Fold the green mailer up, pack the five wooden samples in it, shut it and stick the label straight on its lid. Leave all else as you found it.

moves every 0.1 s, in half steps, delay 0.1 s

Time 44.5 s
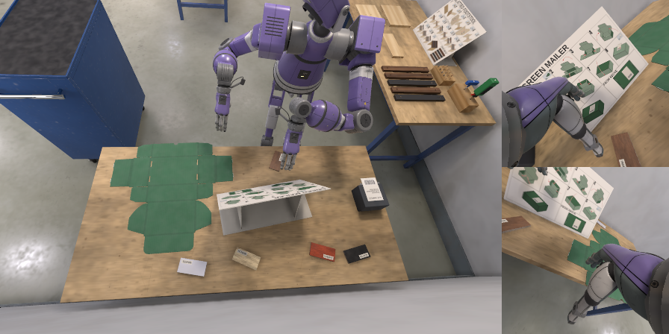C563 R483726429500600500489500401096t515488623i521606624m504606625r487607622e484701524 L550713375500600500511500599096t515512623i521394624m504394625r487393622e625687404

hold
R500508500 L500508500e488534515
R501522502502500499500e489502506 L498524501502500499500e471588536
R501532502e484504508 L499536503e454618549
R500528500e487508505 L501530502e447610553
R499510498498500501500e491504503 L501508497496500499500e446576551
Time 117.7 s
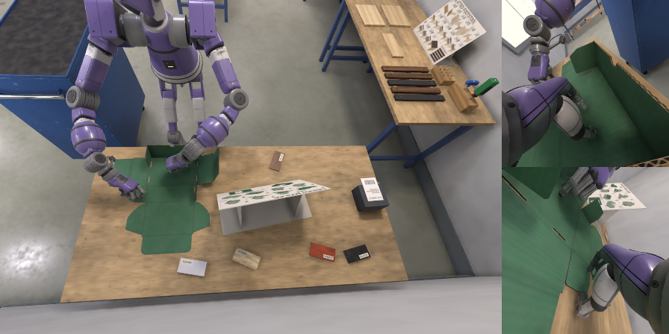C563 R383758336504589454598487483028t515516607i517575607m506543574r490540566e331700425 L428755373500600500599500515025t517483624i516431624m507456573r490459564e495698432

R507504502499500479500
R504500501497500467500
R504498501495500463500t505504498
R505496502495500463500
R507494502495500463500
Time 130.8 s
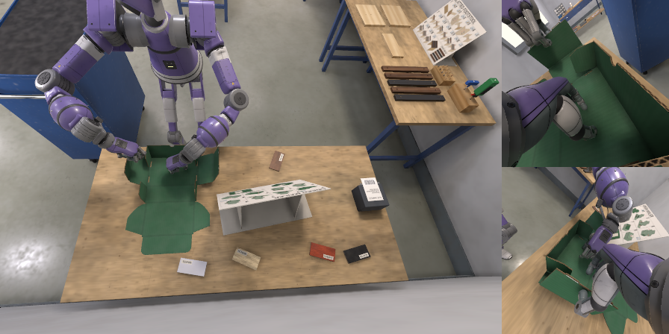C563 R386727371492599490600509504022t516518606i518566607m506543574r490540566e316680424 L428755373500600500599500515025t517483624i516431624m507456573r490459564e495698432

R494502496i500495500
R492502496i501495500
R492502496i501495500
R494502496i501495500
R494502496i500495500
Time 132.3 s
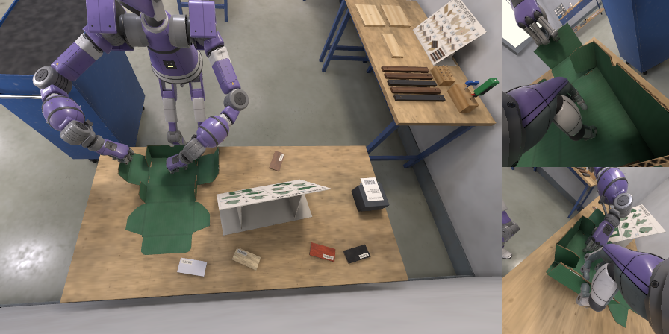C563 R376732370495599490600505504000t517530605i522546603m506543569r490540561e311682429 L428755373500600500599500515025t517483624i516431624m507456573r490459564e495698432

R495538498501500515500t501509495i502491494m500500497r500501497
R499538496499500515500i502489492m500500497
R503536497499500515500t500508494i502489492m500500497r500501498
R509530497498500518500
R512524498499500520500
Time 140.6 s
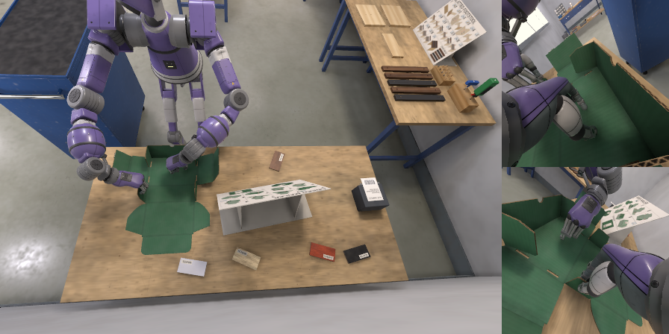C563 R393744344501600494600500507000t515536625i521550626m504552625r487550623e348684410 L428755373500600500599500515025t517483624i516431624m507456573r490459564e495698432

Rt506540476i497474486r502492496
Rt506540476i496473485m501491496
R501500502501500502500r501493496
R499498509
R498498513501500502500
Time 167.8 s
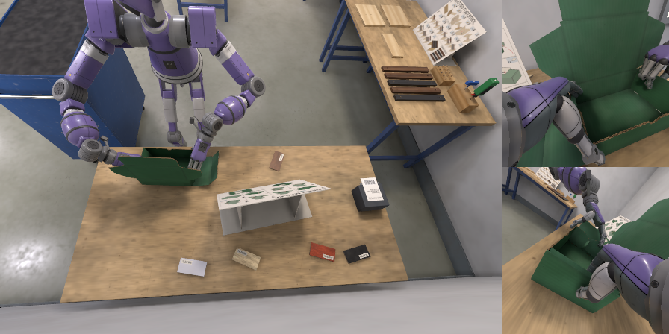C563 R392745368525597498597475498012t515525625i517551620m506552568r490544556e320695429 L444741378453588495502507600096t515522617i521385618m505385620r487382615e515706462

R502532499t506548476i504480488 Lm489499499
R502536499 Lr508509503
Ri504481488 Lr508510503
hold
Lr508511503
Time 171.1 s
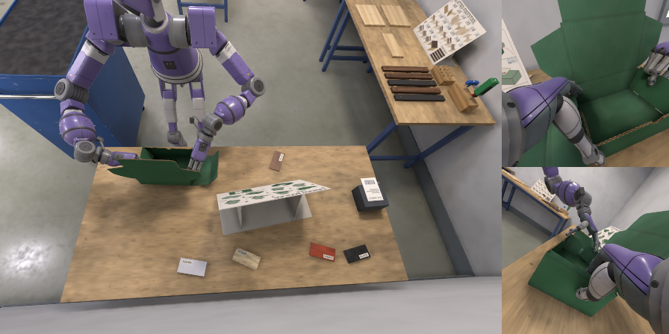C563 R390742369540592498592460498012t515525626i517555623m506550568r490543556e319698432 L444741377454588495503507600096t515522617i521385618m504383620r487382616e515706462

Rt501509498i500502500r500500501
Ri500502500m500497500r500499502 Lt500499500m486496497r510513504
Rt501510498i500497499m500497500r500499503 Lr510514504
Rt501514497i501490497r500500501 Lt499498500m487497497
Rt502519495i503484494m500498499 Lt501499500
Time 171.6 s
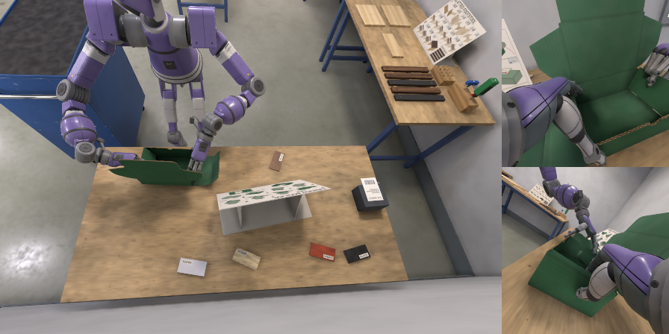C563 R391742369543590499590457498012t515526625i516560624m506547568r490542558e320699432 L444741377454589494502507600096t517522617i521385618m503382619r486382615e515706462

R502504499500502500500t503532488i505475487 Lr511515504
R500504500t506545478i507467478m500499498r500500499 Lm487497498
R501504502500502500500 Lr511515504
R501504502t505543479m500500498r500501498
Ri507469478 Lm488497498r511516504
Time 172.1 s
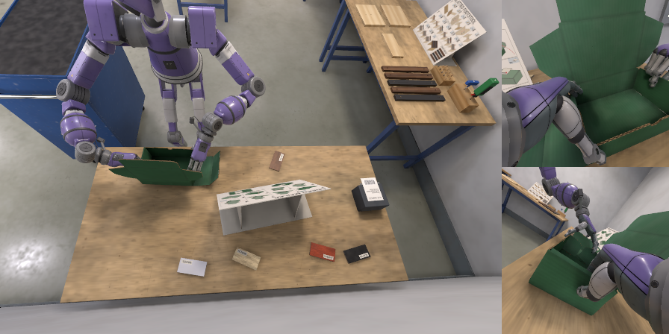C563 R391743369542591498591458496004t515531624i517553622m506546566r490542557e319699433 L444741377454589494502507600096t517522617i521385618m504383619r486383615e515706462

R502502499m500499498
R504502499 Lt502500500
R504502501 Lr512516505
R504502501 Lt502500500m488497498
Lr512516505
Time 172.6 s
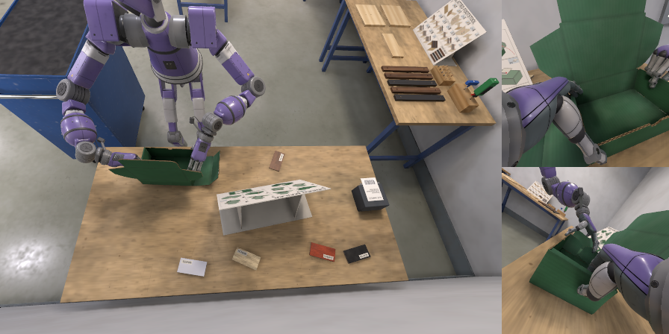C563 R390744369542591498591458496002t515532624i517553622m506546564r490543556e319699433 L444741377454589494502508600096t518522617i521385618m504384620r487383616e515706462

Rt506540480
Lr512517504
Lm488497498
hold
R503502501
R503506501i508468477
R504512501e503500497 Lr513517504
R504518501
R503524501
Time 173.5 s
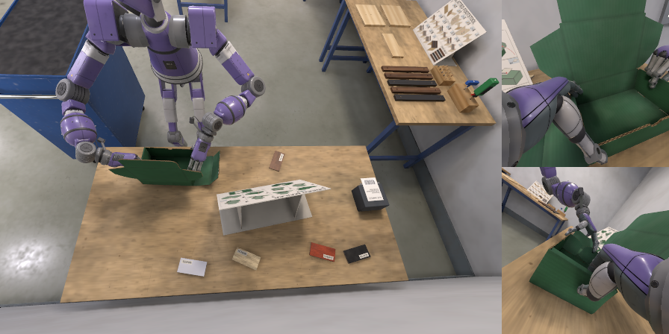C563 R390744369542591498591458496002t515532624i517552622m506546563r490543556e319699433 L444741377454589494502508600096t519522617i521385618m504384620r487383616e515706462

R503530501
R504536501t506543477i506473482
Lt501501500r513518504
R504536501
Lt497500500
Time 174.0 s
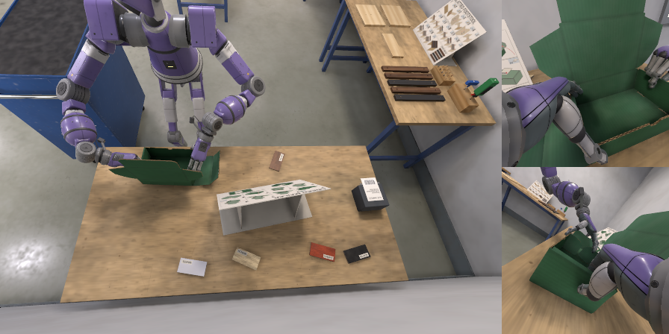C563 R390744369542590497590457497002t515533624i517553622m506548563r490543556e319699433 L444741377454589494502508600096t520522617i521385618m504384620r487383616e515706462

Lt496499500
Lt496499500m488497497r514518504
hold
hold
Rt505540479i506473483m500498500
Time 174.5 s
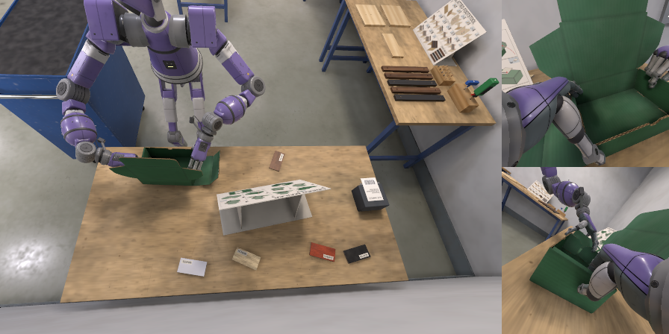C563 R390744369542591496591458497002t515533624i517553622m506548563r490543556e319699433 L444741378454589494502507600096t516522617i521385618m504385620r487384616e515706462

Rt502521493i502486494m500499500 Lt502500500
Rt500499500i500499500m500500501 Lm487495497
Ri500501500 Lt499500500
Rt500498500i500501500
Ri500502500
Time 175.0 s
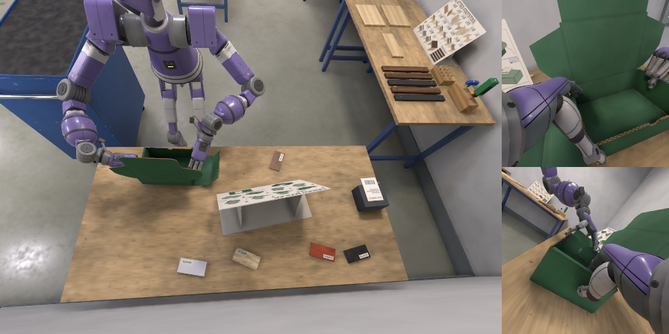C563 R390745369543590497590457497006t515530624i517554623m506548563r490543556e320699433 L444741378454589494501507600096t516522617i521385618m504385620r487384616e515706462

Rt500499500i500503500r500499501 Lt500500501r514518504
Lm487494497
Ri500499500m500499502r500500501
Rt501501499 Lt499499500
hold
Rt501502499m500499503
Lm486494497
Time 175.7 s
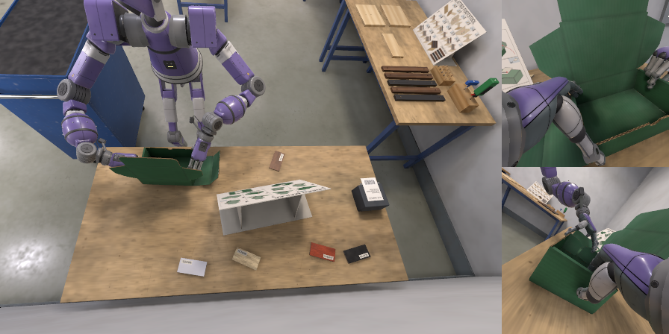C563 R391745369544590496590456497008t515528623i517555623m506548563r490543557e320700433 L444741378454589494501507600096t515522618i521385618m504385620r487384616e515706462

Lr515518504
R501502496500500500500m500498504 L501502496500500500500
Rt501503500 Lm486494496
Lr515517503
hold
Rt500503499 Lm486492495
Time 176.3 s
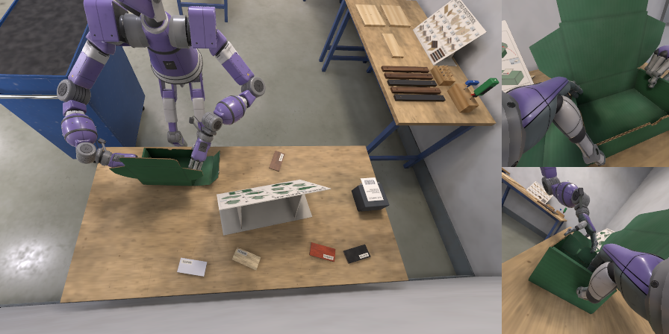C563 R391745368544590495590456497007t516529624i517555623m506546566r490543557e319700433 L444741377455589493501508600096t515522618i521385618m504386621r487385617e515706463

Rt500499499i500504500m500500502r500499501 Lm486491495r515516503
Rt500497500i499509502m500499505r500498504
R501500502i499510502r500499505
R503490501t499497501i498508502m500498509r500499506 Lm486491495
R502482499i499505501m500498509r500499505 Lm485490495r516515502
R500474500m500499507
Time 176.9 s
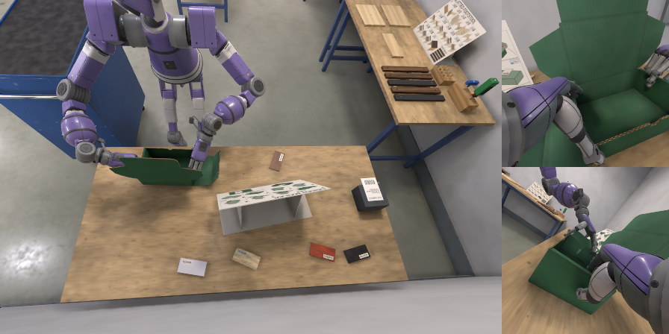C563 R391743368544590496590456497014t516526624i516565625m506544572r490541562e319699433 L444741377455589493501508600096t515522618i521385618m504386620r487385617e515706462

R501472502m500500505
R503460501501500502500m500500504r500500501 Lm485490494
R507450502501502504500
R520458508500504511500 Lr515515502
R535474515499506520500m500500499e490470489 Lm486491495
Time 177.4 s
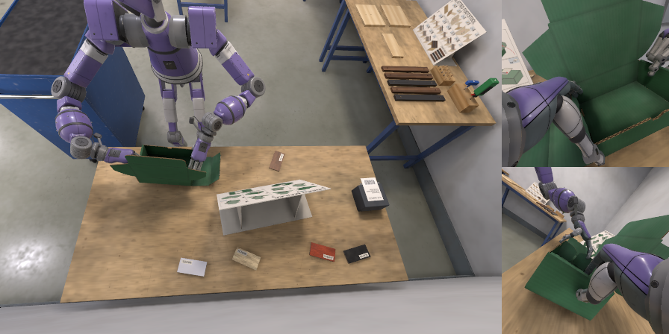C563 R391733368542590496590457496016t515525624i515568625m506543581r490540566e316695433 L444741377455589494501507600096t515522618i521385618m504384620r488384616e515706462

R552492520499510526500e498470482 Lr514514502
R562506524498514530500t501502500m500500498
R565516526498512530500t501505500m500500497 Lt501499500m487495496
R559522523499512528500t502505500 L500502500m490503499r510502499
R544538516499510520500m500500498 Lm498507503r506499499
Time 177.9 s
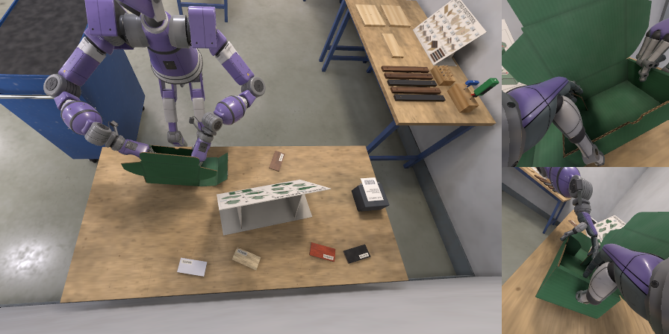C563 R404732373518598492597481488019t514521625i515568625m506543578r490540566e317689427 L444741377454589494502507600096t514522617i521385618m493372614r497399619e515706462

R527554511498506513500t502507499m500500498 Lm501509504r506495499
R513568506t502507499 Lm503510505r505493498
R503576501t500502500 Lt500501500m507508504r499490497
R501570502t500499500m500501499 Lm509506503r494489497
R497562503t500501500m500500499 Lr493490497
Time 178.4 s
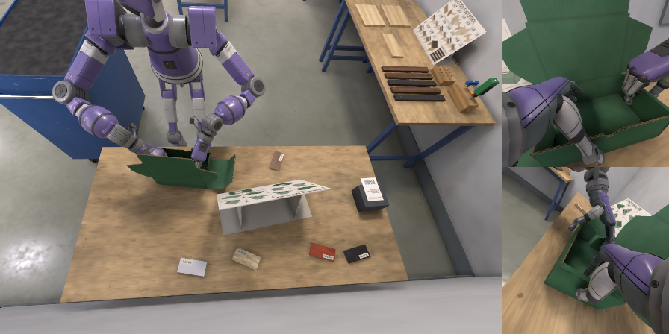C563 R411746376507599490598491483016t516525625i515568625m506543575r490540564e324693425 L444741377454589494502507600096t515521618i521385618m497380617r497396620e515706463

R494568506r500498506 Lm503504502r495491497
R493570509t500505499r500498511 Lm501502501r497495498
R497532499t500506499r500499505e503506503 Lr497497499
R494532500i499504501
Rt500510498r501497504
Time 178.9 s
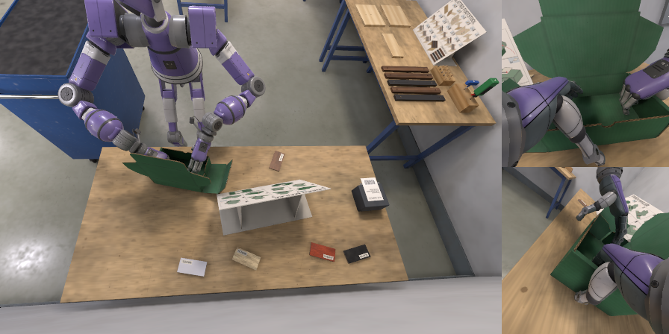C563 R411755376507599490598492484020t515520625i516565625m506544574r489543565e326697426 L444741377454589494501508600096t515522618i521385618m504384620r489384616e515706463

Rt500511498i499506501m500500501r501496504
Rt500512498
Rt500509499i500500501r500497500
Rt500511498i500498500m500500499r500498500
R496522501t500507499i500501501 L499494496
